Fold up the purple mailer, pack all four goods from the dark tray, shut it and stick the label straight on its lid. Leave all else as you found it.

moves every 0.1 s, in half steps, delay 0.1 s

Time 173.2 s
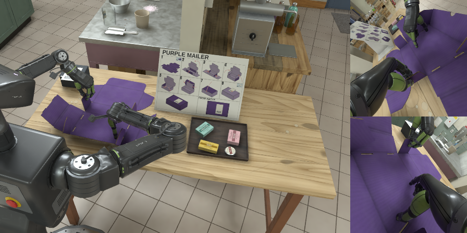C544 R441757495500600502469498595065t517490622i516598625m506544574r490540566l478539559e507693424 L403746534500600500403500523000t515459624i525447626m507447624r490460564l479461557e336697483

Lt506461477m498517490r500500497l501500497
hold
Ri501494501 Lr500500497
L498496498504500500500t505465480i495521490m499516491r500500497l500500498
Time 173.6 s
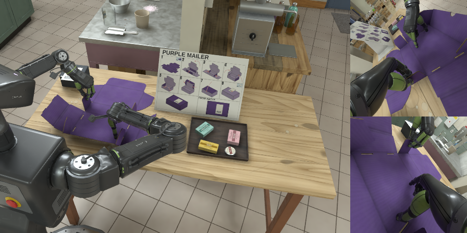C544 R441757495500600502469498595065t517490622i515598626m506544574r490540566l478539559e507693424 L403746534500600500403500523000t515459624i523447626m505447624r490460561l479461555e336697483

Ri501495501 L497494494508498497500t505467482i495520491m499514492l500500498
L497490488512500497500t504469484i495519491r500499497l500499498
L494488483516500496500t504470485i495518492m497513493
L494490479520500496500i494517492m496512493l500499499
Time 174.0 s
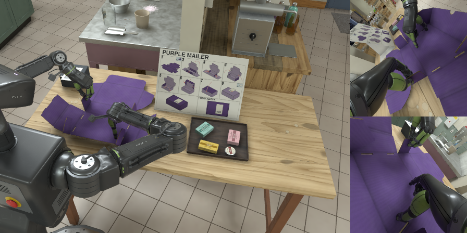C544 R441757495499600502469498595065t517490622i515598626m506544574r490540566l478539559e507693424 L403745532502600508402500522000t516459624i527448626m508447624r490460557l479460552e328698483

L493490475523500493500t503470485r499499499l500499499
L493490469523502493500i492515493m502510494e438498486
L492492467525502493500i491515493m500510495r500498499l500499499
L492496465527502493500t502470485m499509495
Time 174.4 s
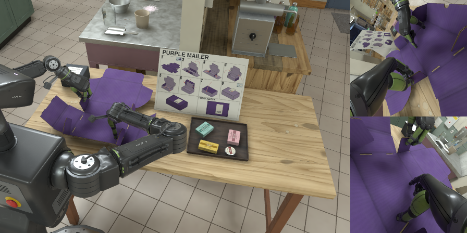C544 R441757494499600502469498595065t516490622i517597626m506544574r490540566l478539559e507693424 L401743528506596527402500522000t517460625i529448626m507448624r490459556l478459551e315699479

Ri499496500 L494498460527502493500i491516492
L492502459527500493500t503471486
Ri499497500 L492506459527500493500
Rt502502500 L492510459528502495500
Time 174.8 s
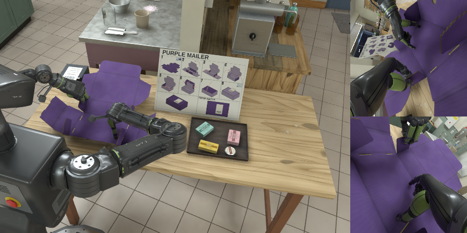C544 R441757494499600502468498595066t516490622i517598625m506544574r490540566l478539559e507693424 L400742522511587547402501521000t513459624i521447626m506447624r490457556l478458551e304700474

Ri498495501 L492514459528502495500
L492516461526500495500
Ri498494502 L492520463522500496500t508472487i499517493r499499500
Ri498493502 L494524466516502496500
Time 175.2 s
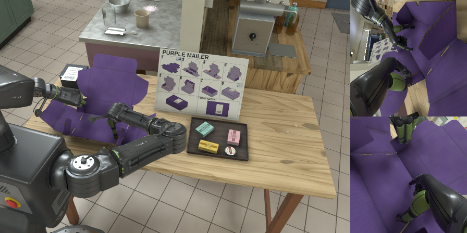C544 R441757494499600502468498595065t516490622i516598626m506544574r490540566l478539559e507693424 L398743515514575564402500522000t512459624i520447626m506447624r490457556l478458551e297703469

Ri498493501 L495526470508502499500
Ri498494501 L495524474502500500500
Ri498495501 L496524480
Ri498496501 L497520488498500502500
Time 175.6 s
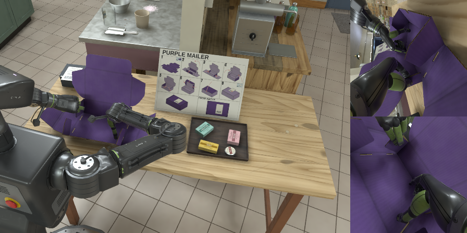C544 R441757494499600502468498595065t516490622i515598626m506544574r490540566l478539559e507693424 L398746510516571568403501523000t512459624i517447626m506447624r490457556l478458551e294707466

Ri498497500 L497516494
Ri499498500
Ri499500499 Li502518492
Ri499502499
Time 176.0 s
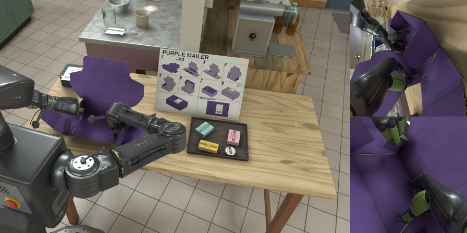C544 R441758494500600501468499595065t516490622i515597626m506544574r490540566l478539559e506693424 L397747509516571569403500523000t512459624i519447626m506447624r490457556l478458551e294707466

Ri499504499
Ri499506498 Li497515493
Rt503501501i499507498 L500510500496498502500
Ri499507497 L498504500496494502500
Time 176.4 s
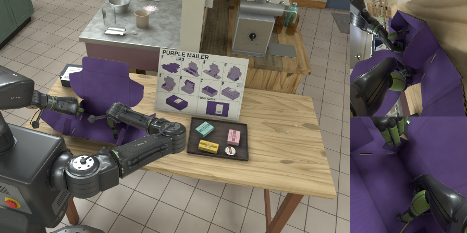C544 R441758494500600501468499595065t516491622i515599626m506544574r490540566l478539559e506693424 L397747509516571568402500522000t513459624i524448626m506447624r490457556l478458551e294707465

Ri499508497 L496502496496492502500
Ri499507497 L495508490
Ri500508497 L497512486498500500500
Rt502501500i500509497 L499512488500500500500t508471486
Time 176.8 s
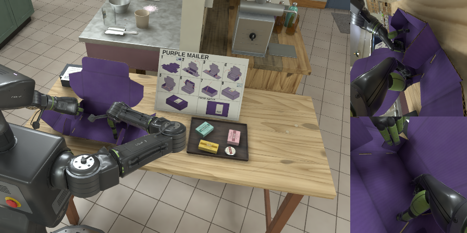C544 R441758494500600500469500595067t517491623i515602625m506544574r490540566l478539559e506692424 L397747509514572568402501519000t513459624i524448626m507447624r490457556l478458551e293708465

L499508492
Ri500506497
hold
Ri501501499
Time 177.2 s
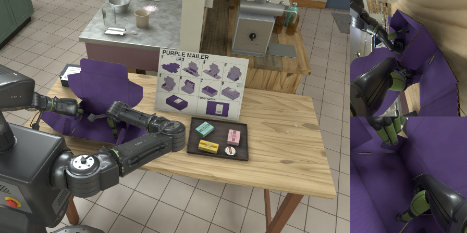C544 R441758494501600498469502595071t517490622i514609622m506544574r490540566l478539559e506692425 L396748508514571569402501519000t513459624i524448626m507447624r490457556l478458551e293709464

Ri501500500
R505516491
R509502491i501497501 Lt509471486i496516493m499510496
R515480490i501495502
R525444489506496499500i500491503
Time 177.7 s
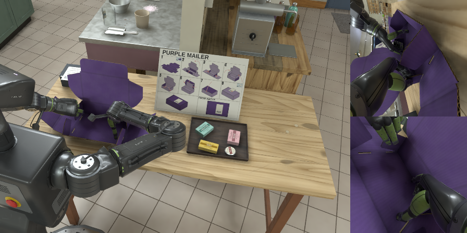C544 R442758494501600498469502595070t518491623i516609622m506544574r490540566l478539559e507691423 L397747508514571569402501519000t514460624i526448626m507447624r490457556l478458551e293709464

R529412489510488499500t498498501i500495503e530450465
R524406483515472494500t497497501i500500501e534444456
R516412478523456491500t497497500
R511420475531440489500i500502499 Lt509470485
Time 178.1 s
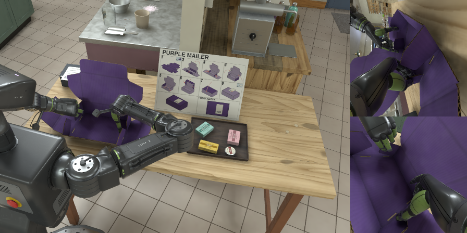C544 R448741491503600508455495589070t516488623i516604624m506544574r490540566l478539559e514681414 L397747508514571569402501519000t515460625i528449626m507447624r490457556l478458551e293709464

R509434471535432486500
R509454473535436486500
R512474477531442489500
R516492478529444489500
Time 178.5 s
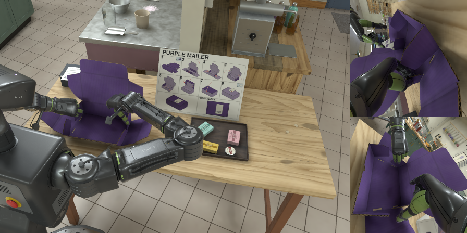C544 R450728487503594534419482556069t515488623i516602625m506544574r490540566l478539559e519679402 L397747508514571569402501519000t515460625i528449626m507447624r490457556l478458551e293709464

R518510478527446491500 Lt509470485i492516492
R518520480525450491500e508552465
R516520484521458492500e503554476
R513516487515470494500e500536484
